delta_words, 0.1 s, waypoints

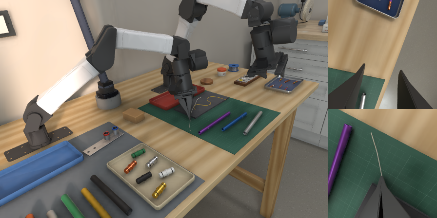R 60 404 696, 16 95 -26, -97 20 13, 0. L 374 307 787, 34 94 7, 77 -23 -59, 55. Camera 417, -3 47 88, 100 7 0

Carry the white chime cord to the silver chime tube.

R up 1 tipaway 0 L up 1 tipaway 0
